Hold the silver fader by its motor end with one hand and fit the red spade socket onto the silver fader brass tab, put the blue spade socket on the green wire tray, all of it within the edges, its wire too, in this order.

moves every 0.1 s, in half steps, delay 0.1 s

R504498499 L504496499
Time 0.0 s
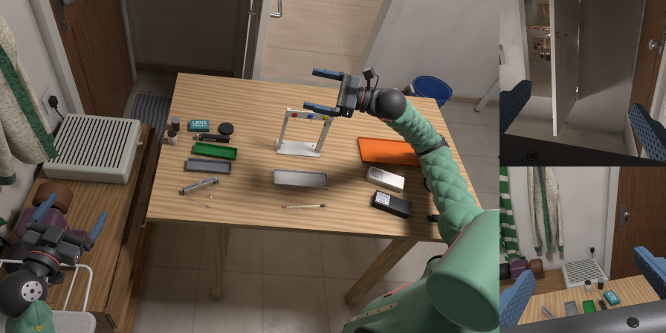C552 R562667450404507528526479594110e701745475 L427697364520507598404481521110e466748208

R504494499 L504492499
R504486501e496494501 L504486499e496492507
R502474501e496482499 L502474499e498480508
R504462499e496470499 L503462497e498468508
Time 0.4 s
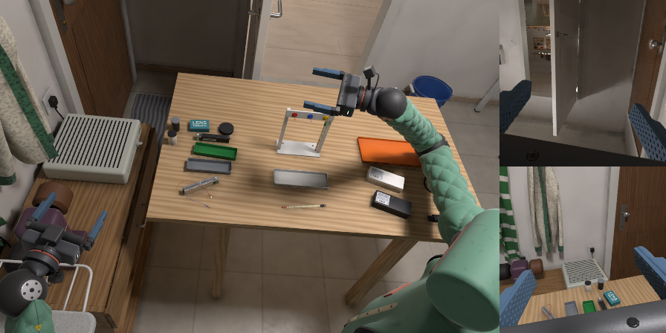C552 R562666450404507528526479594110e701744476 L427696364520507598404481521110e466747208

R505454497e494462500 L505452497e496460507
R504448499e489458503 L505446497e494456509
R502448501e491458502 L502446499e493456511
R504450501e494460500 L502450499e495458509
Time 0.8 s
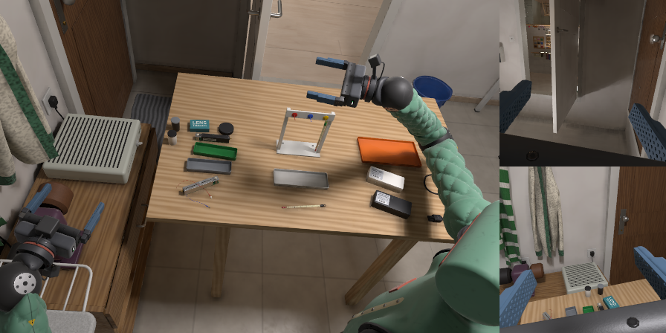C552 R562655450404507528526479594110e700733476 L427685364520507598404481521110e466736208

R504454499e496462499 L504454499e495460509
R504452499e494462500 L504452499e495458509
R502456499e496462499 L504456499e498460508
R504452499e496460499 L502452499e495458509
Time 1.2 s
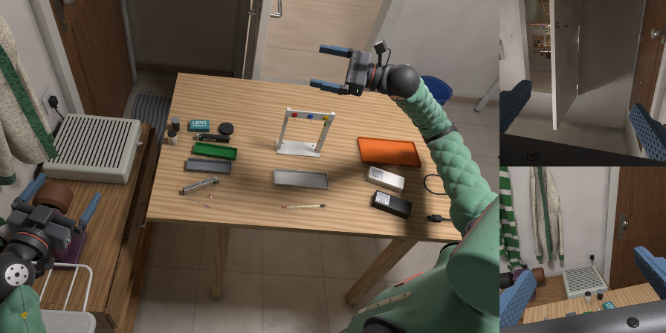C552 R562647450404507528526479594110e700727476 L427677364520507598404481521110e465729208

R504452499e496460501 L504450499e495458509
R504452501e494460500 L505450497e495458509
R504460501e496466499 L505460497e498464508
R504458499e496464499 L502458499e497464510
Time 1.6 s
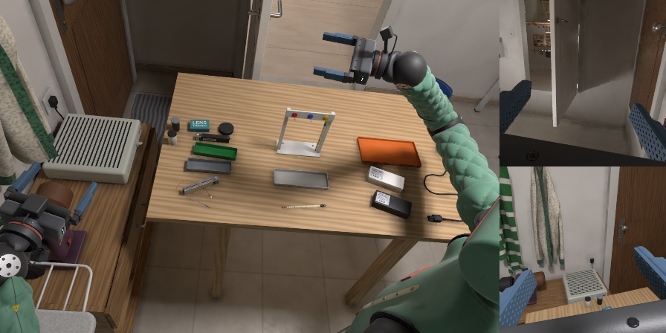C552 R562638450404507528526479594110e700717476 L427668364520507598404481521110e465720208

R504452499e494460500 L502450499e495458509
R502456499e494462500 L504454499e495460509
R504458499e494464500 L505456497e495462509
R504458499e494466498 L504458499e495464509
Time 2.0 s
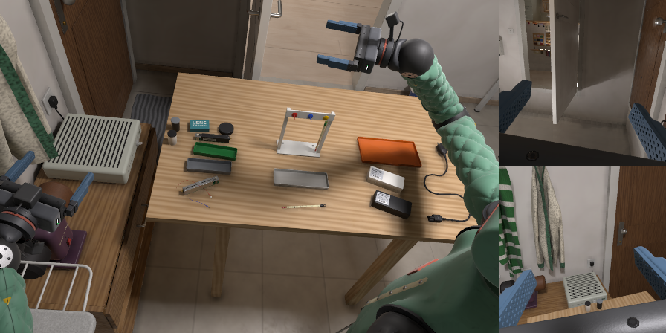C552 R562630450404507528526479594110e700709476 L427659364520507598404481521110e466711208

R504456499e494464498 L504456499e497462510
R504454499e496462499 L504456499e497460510
R504458499e499462498 L503456497e498462508
R504466499e501470496 L505464497e498468508
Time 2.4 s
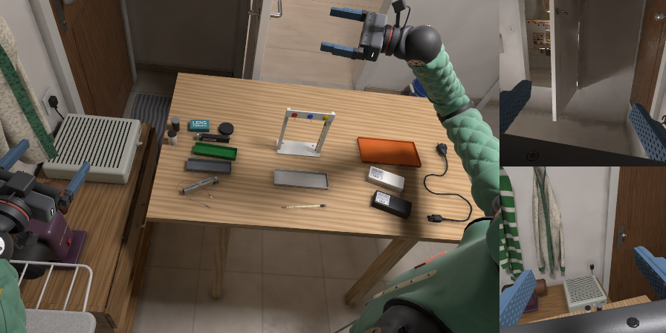C552 R562621450404507528526479594110e700700476 L427651364520507598404481521110e466703208

R504478501e499482498 L505476497e498480508
R504490501 L504490499
hold
hold
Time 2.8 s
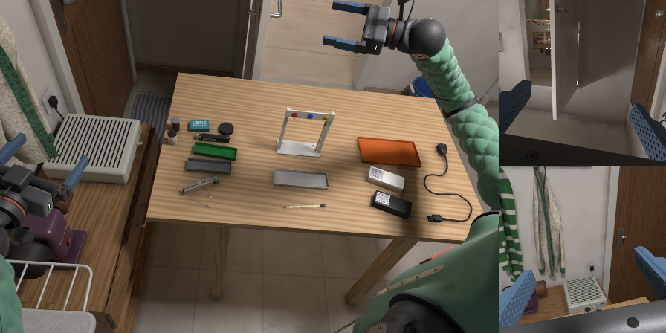C552 R562618450404507528526479594110e701695475 L427647364520507598404481521110e466698208

hold
hold
R502506499501500498460 L512506503498500508460
R498518499499500496460 L520520512494500513460
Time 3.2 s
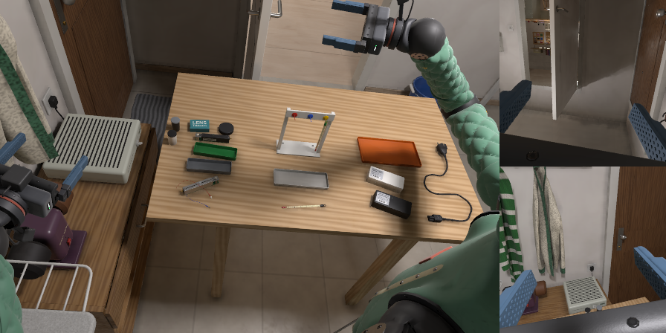C552 R562618450404508528525478594110e701695475 L427648364520508598404480522102e466698208

R496532501500500492460 L529536522492502523460
R493542502499500487460 L537550531488502530460
R489556503500500484460 L544560537487504534460
R485564502499500481460 L548564538484506535462
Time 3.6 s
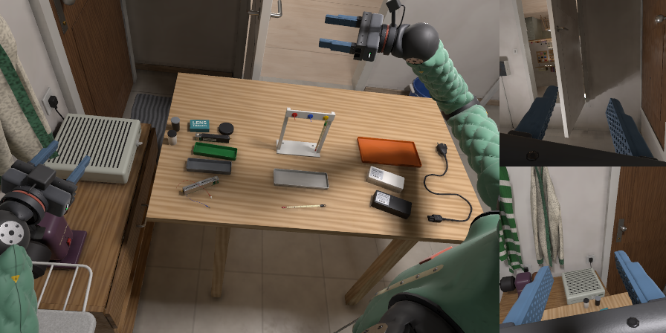C552 R560625450405514528524477594070e702696475 L433657369519517597409466524045e465696208

R485568500499502481460 L550568538482506535500
R485572500499502481460e494510498 L551570541482508537500
R485576500499500479479e496508499 L553572541482510535500
R484574504499500479500 L551570541482512535500
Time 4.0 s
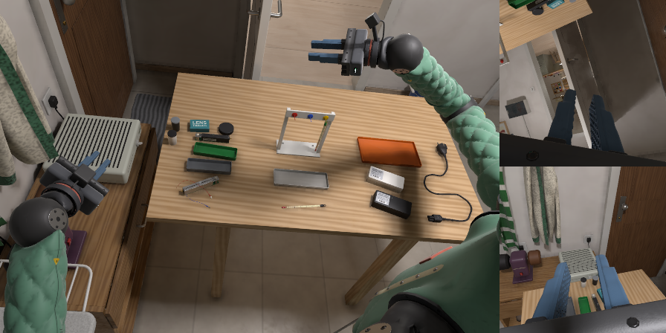C552 R556640451408527529522474594029e701698475 L442672378518533592421448534017e463692210

R485574502499500479500 L553572543482512535500
R485572502499500479500 L551570543483512533500
R485570500499500479500 L553572541483514533500
R485572500499498479500 L553572541482516535500
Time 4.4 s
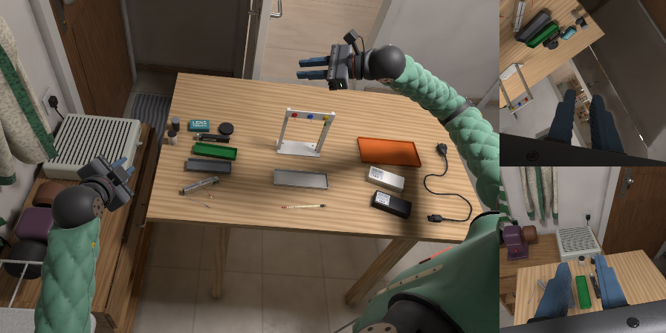C552 R552656452413541528517471594028e700700474 L452687387516549586439437547017e460697219

R485572500499498479500 L553572541483516533500
R487572503499500479500 L553568541483516531500
R485572500499500479500e479512501 L553570541482518530500
R487572501499500481500e482510499 L551570541482520530500
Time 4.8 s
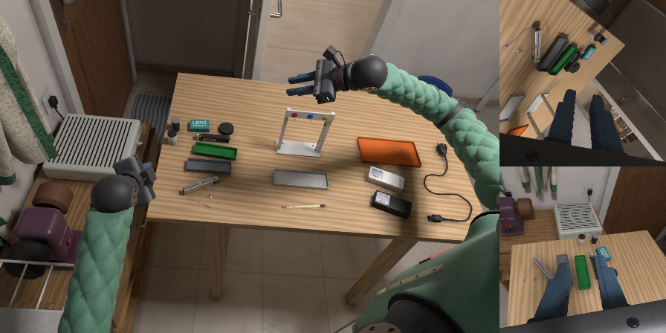C552 R549672452420553528512470594028e697703474 L462702396513562578461431561017e458705231

R487572501499500479500 L551570541480522530500
R487572503499498479500 L549568540480522528500
R485570500499498479500 L548566538480522528500
R485572500499498479500 L548566538481522526500
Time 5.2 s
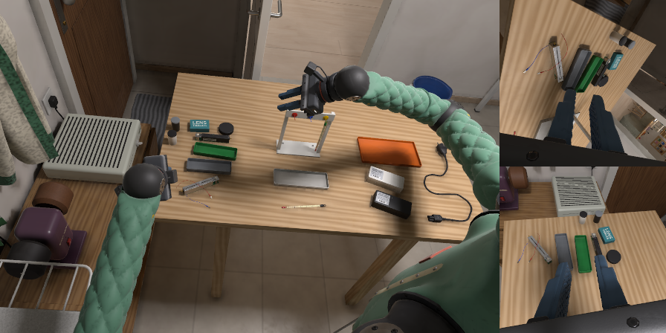C552 R545687452428564527507468595028e693705474 L472718405510574566485435575017e456711246

R485572500499500481500 L548562536481524526500
R487572501499500481500 L546562535481524524500
R487572501497498479500 L543560534481524524500
R487570501497498479500 L543560532479526523500
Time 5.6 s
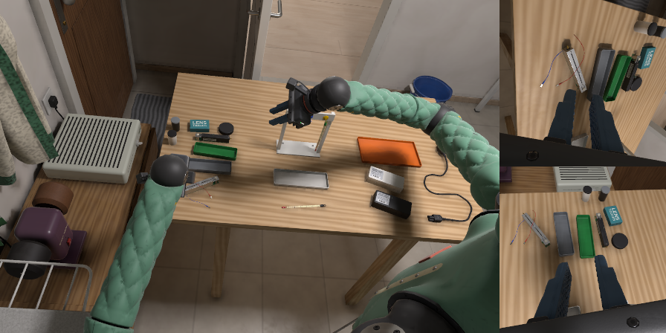C552 R541705453439575525501469595028e687709473 L482733413506585552513448584017e456717265

R487570501499498481500 L539554531480526521500
R485572500499498481500 L540552529478528519500
R487570501499498479500 L536550528478528519500
R485568500497498479500 L534546526478528519500
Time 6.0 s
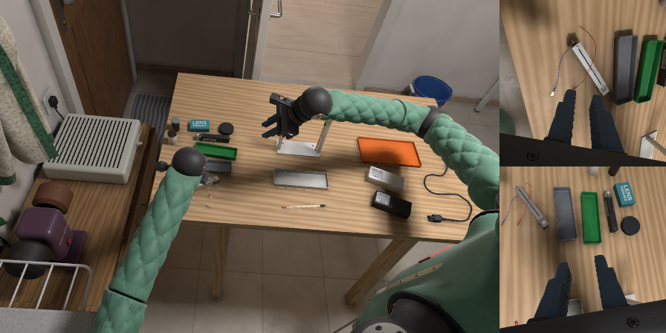C552 R538720453451584524495470595028e680712472 L490745420502593538536464586017e457719280

R485568500497498481500 L531544523479528517500
R487570501499498481500 L529540522477528515500
R488566499499498481500 L528538520477530515500
R490558499498500483500 L523534516478530513500
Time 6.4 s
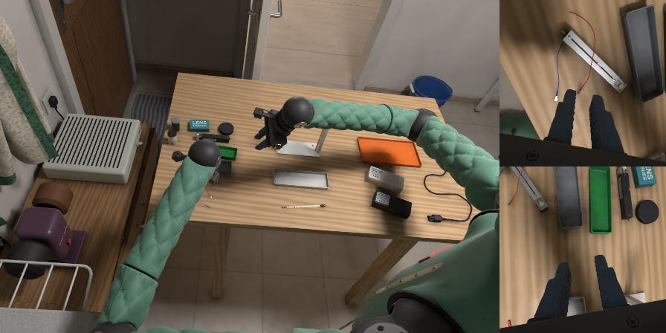C552 R535734454461589522490472596028e676714471 L495754424498597524554480582017e458719290

R490550499498498485500 L521530514478528511500
R492540500499498487500 L516524510481524509500
R494528498500500492500 L512516508486518507500
R497518497500500494500 L509508505490512506500
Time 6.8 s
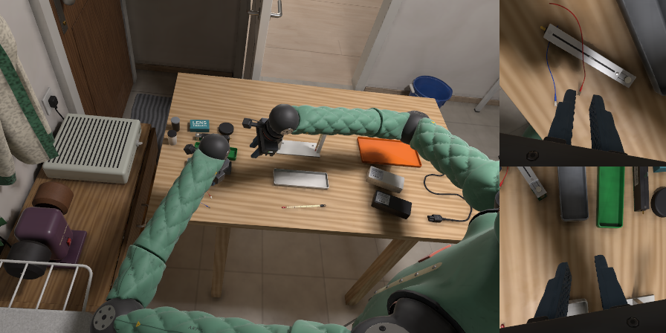C552 R533744454471593521486475596028e670717470 L498760427494599511570496572017e460718302

L504502501495506503500
hold
hold
L502496499500500500500
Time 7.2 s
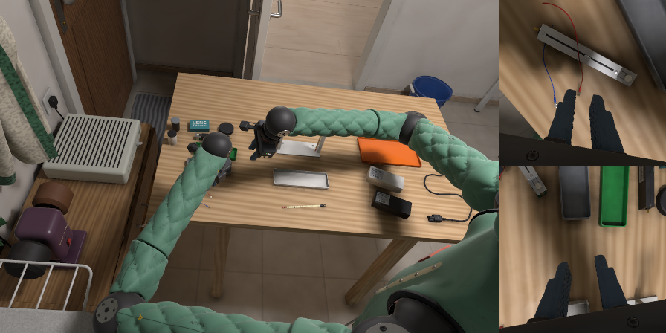C552 R532746454472594520486475596028e668717470 L499761428493599508572500569017e461717305

hold
R500498500
L502496499
hold
hold
L502496499
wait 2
L501510498
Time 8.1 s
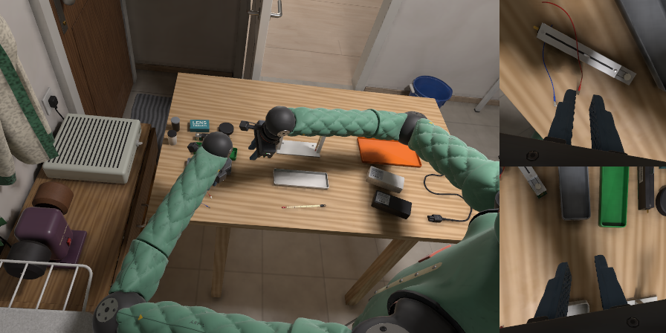C552 R532746454472594520486475596028e668717470 L499761428493599508572500569017e461717305

L499524498
L497538497501498502500
L496540499e514526502
L498536499
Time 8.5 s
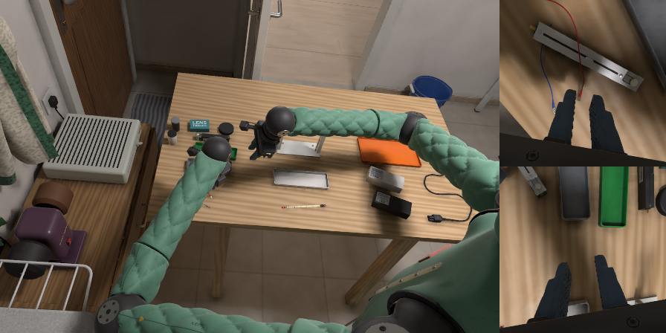C552 R532746454472594520486475596028e668717470 L498767428492599508572500569017e461719304

L500526500
L500520500
L500516500
L500508500
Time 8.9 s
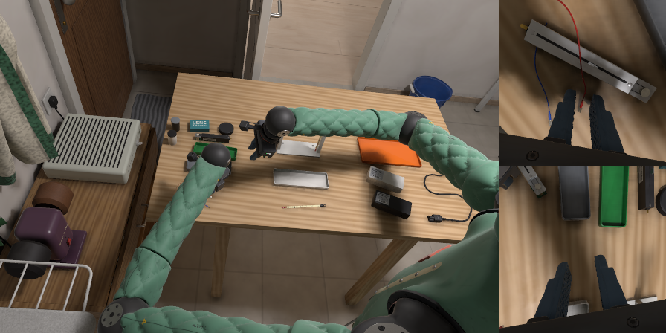C552 R532746454472594520486475596028e668717470 L498773428492599508572500570017e463722304

hold
hold
hold
L501496498502500501483
hold
